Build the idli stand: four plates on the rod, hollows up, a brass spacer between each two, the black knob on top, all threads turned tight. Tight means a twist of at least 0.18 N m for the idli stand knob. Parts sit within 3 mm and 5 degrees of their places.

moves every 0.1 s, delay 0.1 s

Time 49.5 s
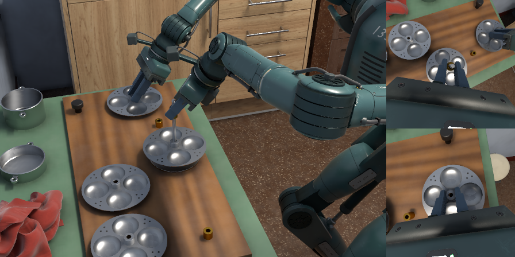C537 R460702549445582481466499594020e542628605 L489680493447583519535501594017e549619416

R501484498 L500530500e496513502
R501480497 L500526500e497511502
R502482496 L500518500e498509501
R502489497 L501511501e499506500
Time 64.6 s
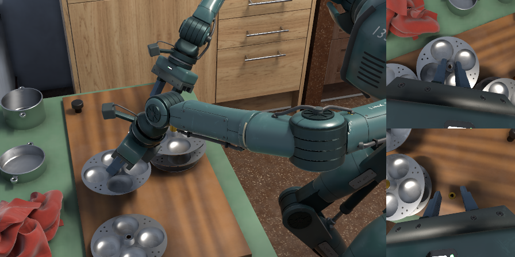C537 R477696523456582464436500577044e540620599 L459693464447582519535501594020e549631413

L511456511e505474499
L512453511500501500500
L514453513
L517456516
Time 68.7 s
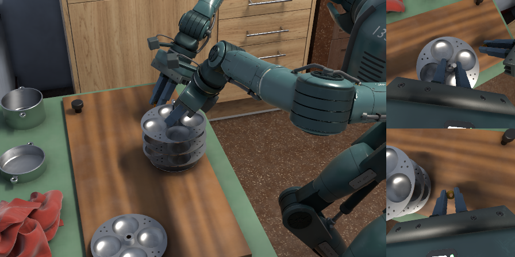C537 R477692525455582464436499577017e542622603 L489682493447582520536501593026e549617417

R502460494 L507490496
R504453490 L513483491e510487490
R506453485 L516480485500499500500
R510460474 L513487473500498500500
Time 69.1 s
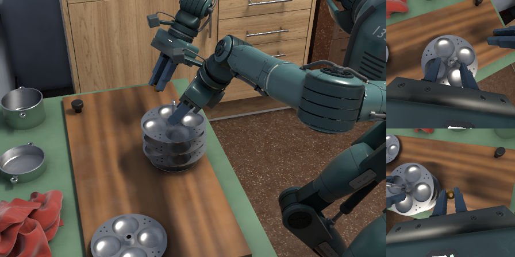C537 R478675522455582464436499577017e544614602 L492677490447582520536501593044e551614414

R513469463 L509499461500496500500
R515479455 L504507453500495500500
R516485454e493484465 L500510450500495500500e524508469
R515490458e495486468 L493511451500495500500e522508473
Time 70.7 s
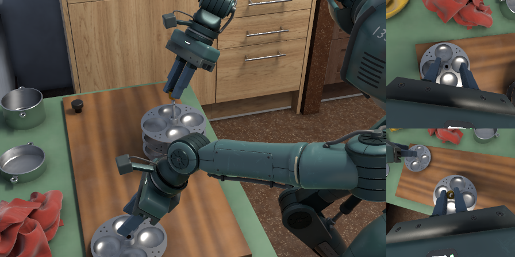C537 R488663493455582464436499577017e539603581 L469694425444583506510500599044e565627392

hold
hold
R500503501 L501504499
R500507501 L501510498
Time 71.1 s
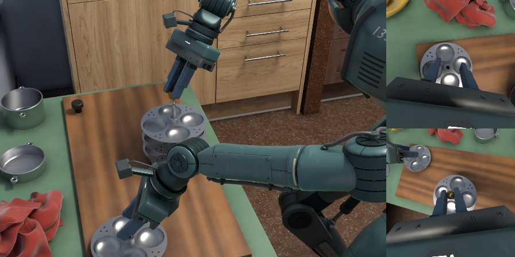C537 R488663493455582464436499577017e539603581 L469695424443582505509501600044e565628393

R500509501 L500515498
R500509500 L500516499
R500510500 L500514500
R500510500 L500511500500499500460
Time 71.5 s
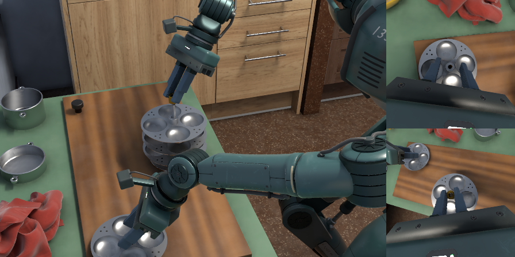C537 R488666493455582464437499577017e539605581 L469701424444582505510501600044e564630393

R500510500 L500507500500499500460
R500511500 L500502501500500500460
R500513500
R500515500
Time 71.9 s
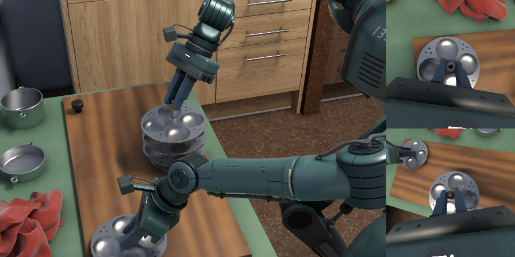C537 R488671493455582464436499577017e538607581 L469704424444582504509501600019e564631393

R500513500
R500510500 L500498500
L500492500
L500485501
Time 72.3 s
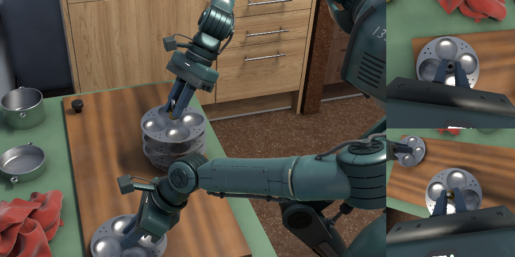C537 R488676493455582464436499577017e537609580 L469704424444583504509501600019e564631393

L501481503
L502483504
R500500500 L501489503
hold
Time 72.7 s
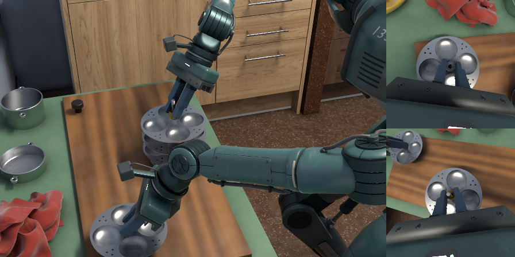C537 R488676493455582464436499577017e537609580 L469696425444582504509501600019e565629392

L500499500
hold
R500500500499500500527
L502495505
R501499501500500500500 L504489511
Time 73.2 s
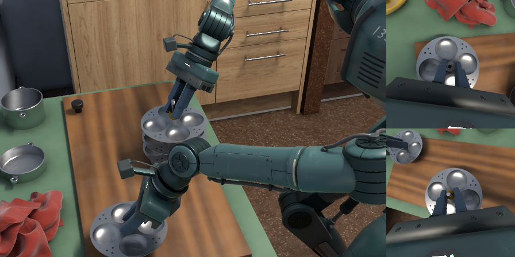C537 R488676493455581463436500577021e537609580 L469696425444583504509501600019e565628392

R503495503 L506478521500501500500
R506489506e505490506 L509470531e498482506
R507481512 L511465537e497478508
R506477519500501501512 L512464539e496479510
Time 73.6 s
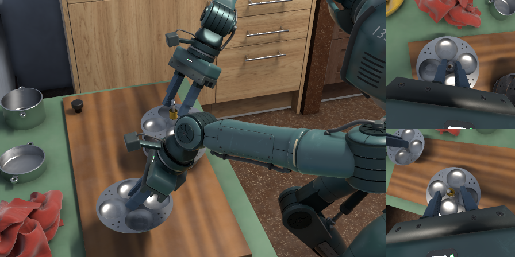C537 R490673495455582463436500577044e538607582 L473686436444583505510501600019e565624393

R495481528499503501500 L511463539500501500500e495479512
R482488535499504501500 L511463539
R472495539499505502500 L511463540500501500500
R467499539499505503500 L512465541
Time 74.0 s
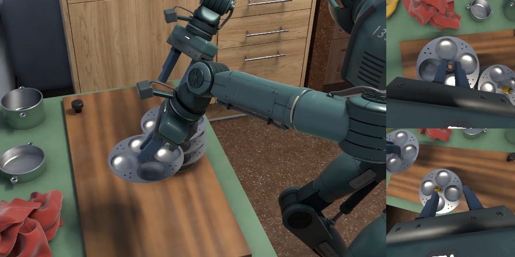C537 R486666508452580464440500580056e542605592 L477670452444582505510501599019e563615398

R463503536499506503500 L513472544500501500500
R460507532498506502500 L513481548
R457512527498506502500e495513501 L514490551500501500500e487485529
R455516522499506503500 L514497551e486487531
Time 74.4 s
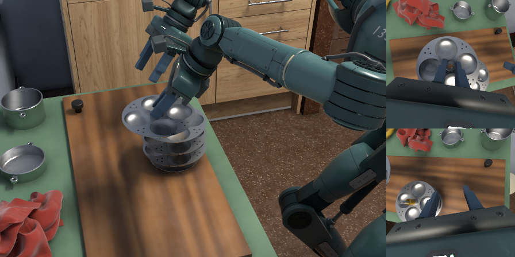C537 R472668521447578467446499584056e544610599 L482660469444582506511501599019e559607407

R454518517499506503500 L514500547500501500500e487490530
R454519514498506503500 L512502541e489494527
R453521513498506503500 L508506527501501500500e492499519
R454521512498506503500 L503509513
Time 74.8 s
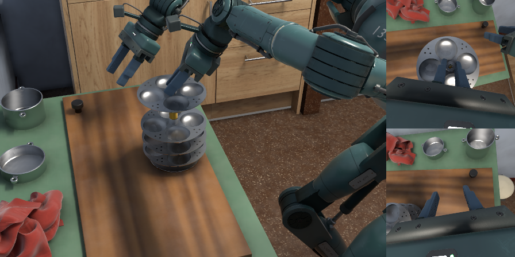C537 R450676531441575470455499589056e539617596 L488660491444582506513501599019e554603420

R454521512499506503500 L501507504
R455522512498505503500
R460524511498505503500
R467525509499505503500
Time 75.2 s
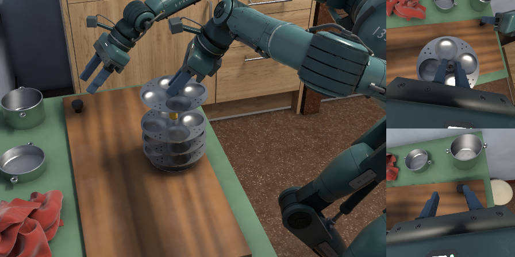C537 R433684537437573473461500592056e533630586 L489662492444582507513500599019e552603423

R479521505499504502500
R490515502499503501500
R496507500
R499502499
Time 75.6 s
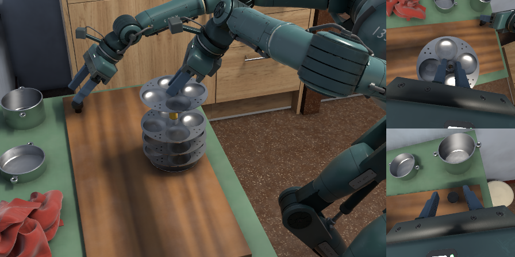C537 R424694540434571476467500594056e530640576 L489662493444582507513501599019e552603423

hold
hold
R500505500 L499504500
R500510500 L498508500
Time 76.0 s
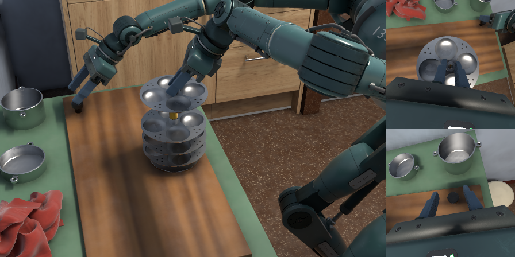C537 R424694540433571476467500594056e530641576 L489662492444582507513500599019e552603423

R500514500 L499510500
R499515501 L500510500
R500514500 L500509500499500500500
R500512499501500500460 L500509500
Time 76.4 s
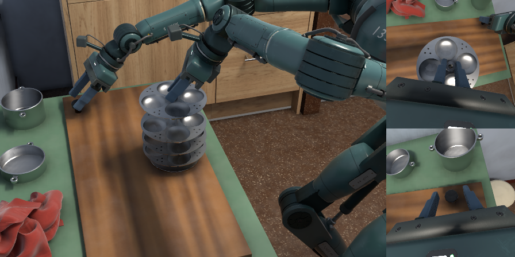C537 R423700540433571477467500594056e530644574 L488667492444582507513501599019e551605423

R500506500501500501460 L500508500
R500502500500500501460 L500508500
R500500501500500500460 L500508500
R500500500500500500466 L501510500
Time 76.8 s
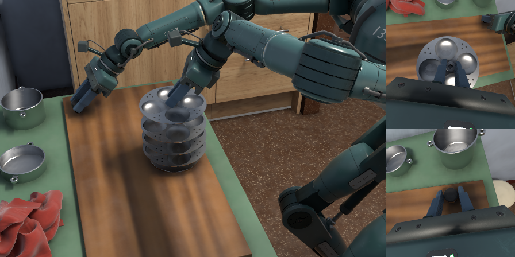C537 R423702540433570477467499594031e530646573 L488670493444582506513501599019e550607423

R500501500 L500509500
L500506500
R500497500 L500503500
R501493500
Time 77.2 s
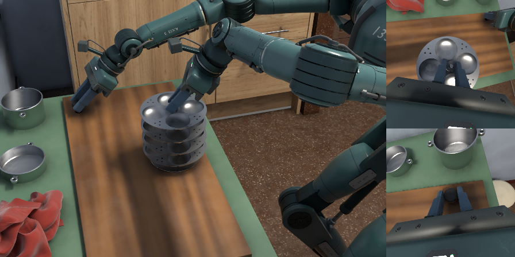C537 R423702540433570477467499594030e530646574 L489674492444582506513501599019e550608423

R502486499
R503482498
R504484497
R503490498
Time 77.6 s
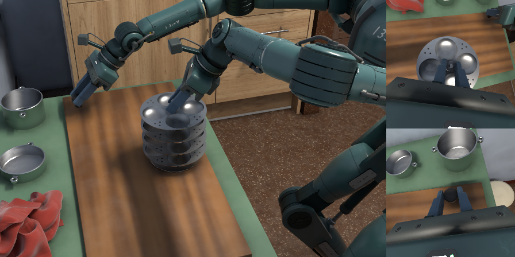C537 R424698540433570477467499594030e530642576 L489674492444582506513501599019e550608423

R502496499
hold
hold
hold
R505495496500499500500 L500500500500500500525
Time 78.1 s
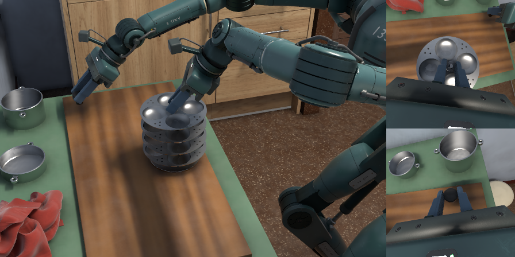C537 R425695539433570477467499594030e531640578 L489674492444582506513501599019e550608423

R512491491500497499500 L500499500
R523483484500494499500 L504495500
R532477478500492500500 L508489498
R539472474500491500500e509465521 L513481494
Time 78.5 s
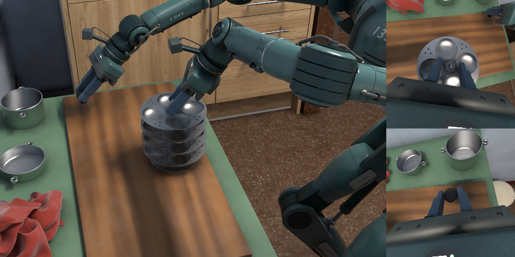C537 R430691535434571474463499593030e531635582 L489673492444582506513501599042e550608423

R541472472500490499500 L516478487
R541472471500489499500 L512485473
R541472470500489499500 L506494460e521499466
R542471470500490499500 L502500451e524503462
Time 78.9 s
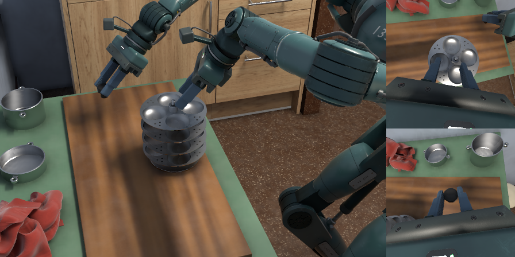C537 R447679523439571465450499587030e535622590 L495665486444582506513501599044e555604416

R542471471500490500500 L501502448e526508461
R542472470500490500500 L501502447e528511462
R543475469500490499500 L501503447e529512466
R544477469500489499500 L502503450
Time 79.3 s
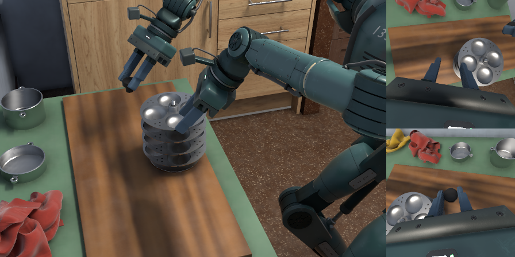C537 R464667510444571456438500578030e539613592 L495666465444582507513501599044e566607399

R544481469500489499500 L502502454
R539485472500491500500 L501501466
R533490477500493500500 L500501479
R521499486500495500500 L500501491
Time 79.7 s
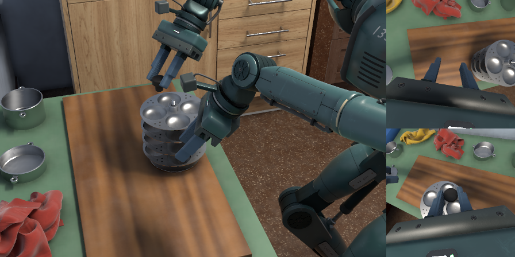C537 R480659499451571449428500569030e541607591 L496666447444582507513501599044e577613388

R510507493 L500501497
R503508497
hold
hold
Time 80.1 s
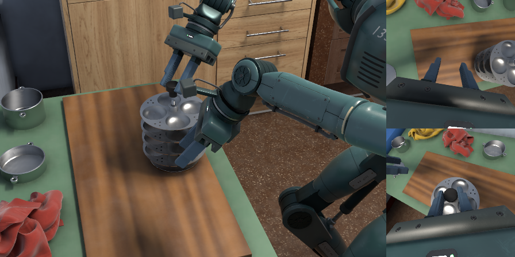C537 R488660493454571447424500565030e541606590 L496667444444583507513501599044e578614386

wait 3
R499500501
Re501498500
hold
hold
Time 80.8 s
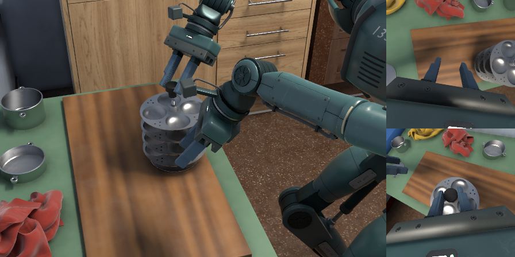C537 R488660493454571447424500565030e541606590 L496667444444583507513501599044e578614387

R501502499
R502505499499500500500
R502507499
R500507500
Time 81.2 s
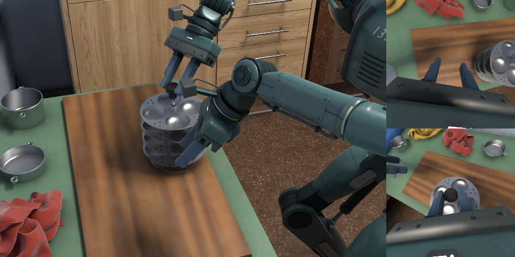C537 R488661493454571446424500565030e541606590 L496667444444583507513501599044e578614387

R500508500
R500507500500500500526
R500504500
hold
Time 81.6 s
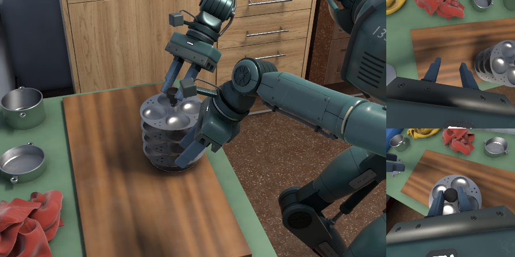C537 R488664493454571446424500565034e540607590 L496667444444583507513501599044e578614387

hold
hold
hold
R500499500501498500500
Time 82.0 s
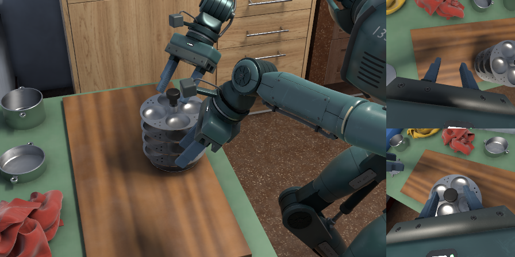C537 R488664493454571446424500565056e540608590 L496667444444583507513501599044e578614387

R501500500504490498500
R501501499507481496500e493517501
R501501499509476495500e488530498
R501501500512470495500e486534490
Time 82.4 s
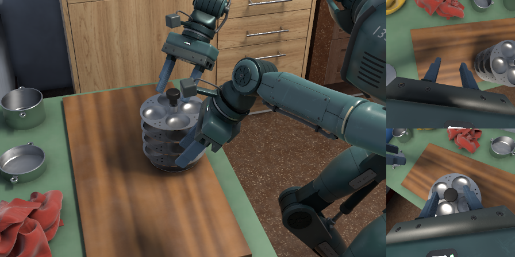C537 R488664493464575444416499554056e539611590 L496667444444583507513501599044e578613387

R503501500515464496500
R503501500517461497500
R503502500518460500500
R502502501518460503500
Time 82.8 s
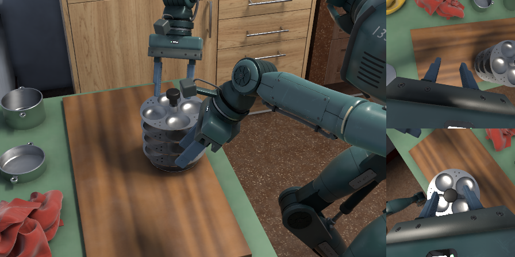C537 R489665493496588452400500508056e533621581 L496667444444583507513501599044e578614387

R501501502517461505486
R500501503516461508500
R500502503516461510500
R499501503514461512500
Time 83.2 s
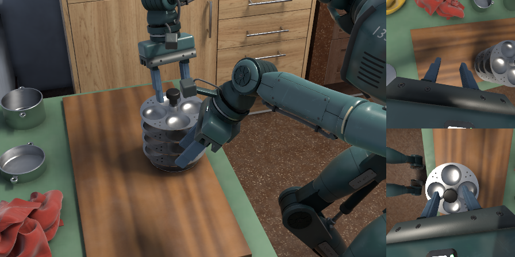C537 R490665493511597478413499451047e531620562 L496667444444583507513501599044e578614387

R498500502512463513460
R498501502508483509460
R500500501504511504466
R499500500501535501500
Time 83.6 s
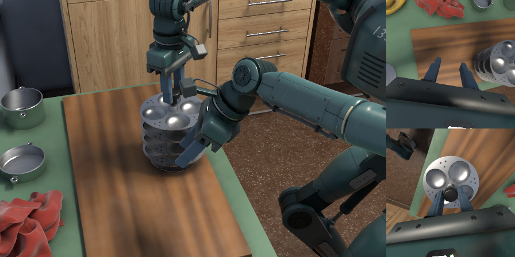C537 R490666494501600499443500418031e533617555 L496667444444583507513501599044e578614387

R499500500500550500500
R499500500500557500500e503491499
R499500500500558500500
R500500500500558500500
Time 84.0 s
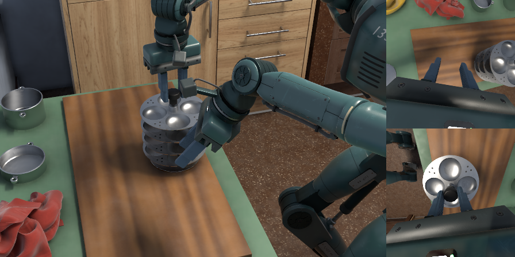C537 R489666494500600500405500469030e533614555 L496667444444583507513501599044e578614387

R500501500500558500500
R500501500500558500500
R500501500500559500500
R500501500500559500500
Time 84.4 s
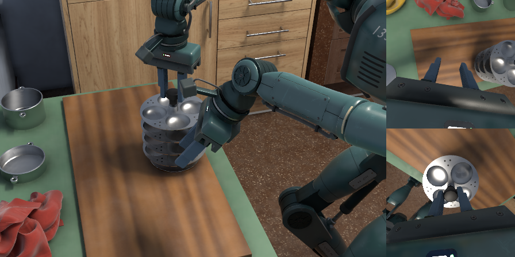C537 R489666494500600500414500551030e534612554 L496667444444583507513501599044e578613387

R501501500500558499500
R501501500500558499500
R501501500500558500500
R501501500500558500500
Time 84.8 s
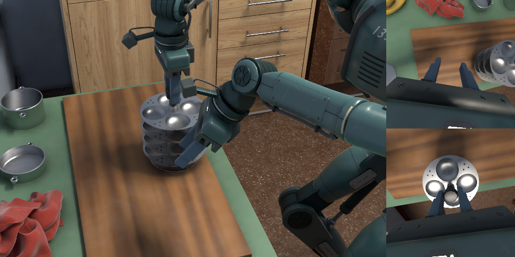C537 R489666494499600500483500598030e535610554 L496667444444583507513501599044e578613387

R501501499500558499500e504492495
R501501499500558499500
R501501499500558500500
R501501499500558500500
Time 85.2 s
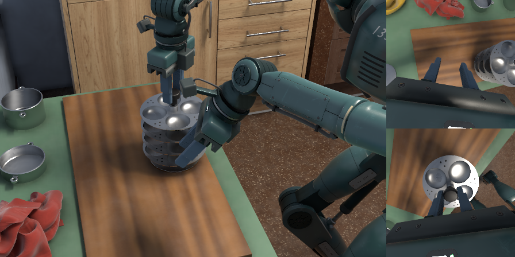C537 R489666494499600500563500578030e537607552 L496667444444583507513501599044e578613387

R501501499500557499500
R500501499500548499500
R500501499500536500500
R500501499500521500500
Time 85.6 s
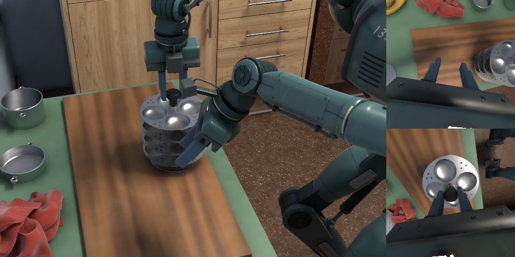C537 R489666495500600500600500509030e538604551 L496667444444583507513501599044e578613387

R500501498500509500500
hold
hold
R500500500500500500500
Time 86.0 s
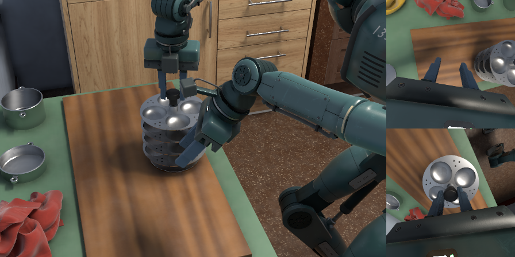C537 R489666495499600500599501489030e538603550 L496667444444583507513501599044e578613387

hold
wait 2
R500500499500498500510
R500501499499487500500
R500501499499475500500
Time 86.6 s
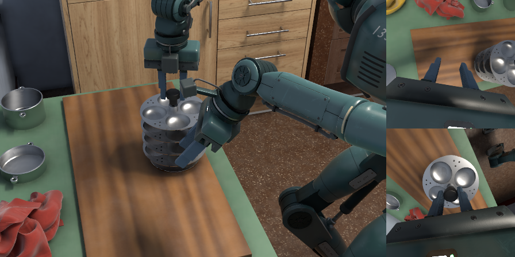C537 R489666495499600500599501489031e538603550 L496667444444583507513501599044e578613386

R499500500500461500500
R500500500500450500500
R500500500500444500500
R500500500500443500500
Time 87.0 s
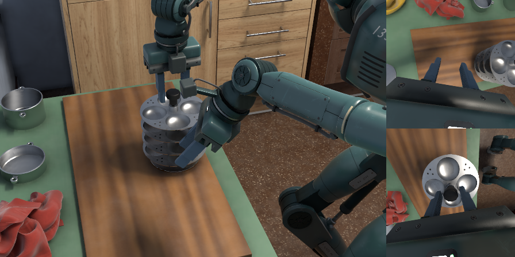C537 R489666494500600500591500542040e537606552 L496667444444583507513501599044e578613387

R499500500500444500500
R499500499500444500500
R500500499500443500500
R500500499500443501500
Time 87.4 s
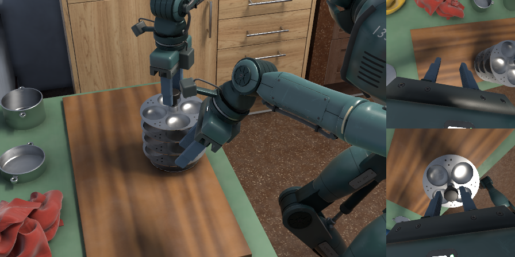C537 R489666494500600500530500595040e535609553 L496667444444583507513501599044e578613387

R500500500500444501500
R500500500500444500500e499503501
R500500500500443500500
R500500500500443500500
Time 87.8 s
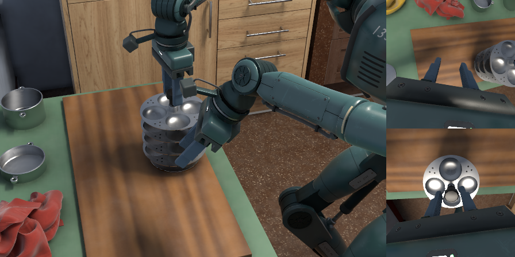C537 R489666494500600500450500586040e534611554 L496667444444583507513501599044e578613387

R500500500500443500500
R500500500500444500500
R500500500500444500500
R500500500500443500500
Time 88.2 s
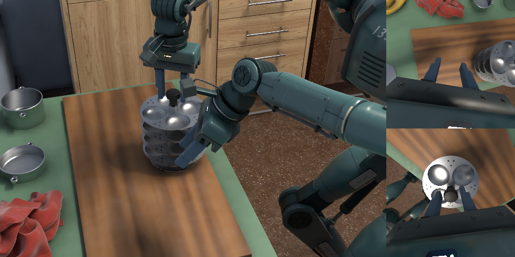C537 R489666494500600500402500520040e534614554 L496667444444583507513501599044e578613387

R500500500500443500500
R500500500500444500500
R500500500500444500500
R500500500500443500500e500501500
